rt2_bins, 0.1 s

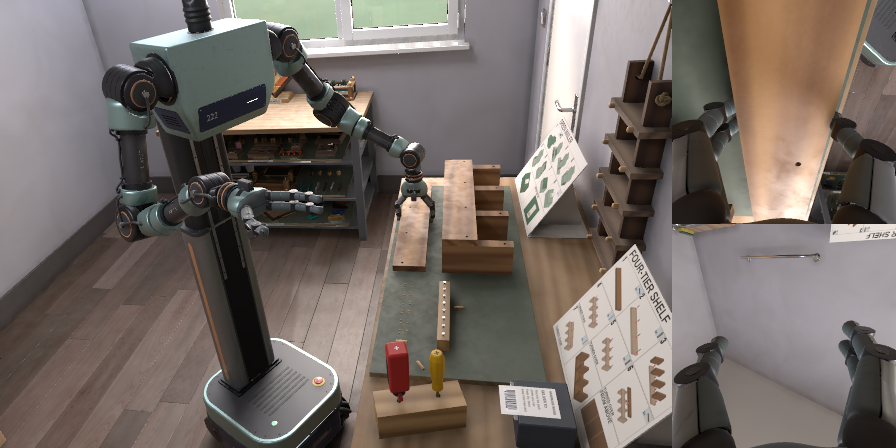R 589 -267 1310, 100 2 1, -2 99 -11, 126, tips 0 -73 145, 12 71 147, -12 71 147. L 333 525 834, 1 1 -100, -87 -49 -1, 93, tips 0 56 146, 12 -54 147, -12 -54 147. Base. Camera 1238 -826 1784, -60 62 -51, 76 65 -10

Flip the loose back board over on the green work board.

0 128 128 128 128 128 128 0 128 128 128 128 128 128 128 128 128 128 128 128 128 128 128 97 128 128 128 128 128 128 128 128 128 128 128 128
